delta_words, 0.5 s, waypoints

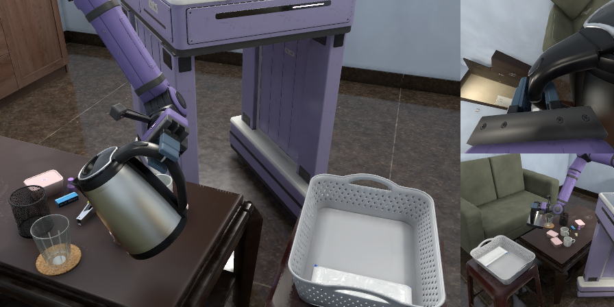R -122 450 705, 9 6 -99, -65 76 -2, 24. Camera 1213, 0 53 85, 100 0 0

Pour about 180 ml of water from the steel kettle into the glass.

R left 86 down 33 near 8 tipaway 1 cw 11 tipright 10 close 24
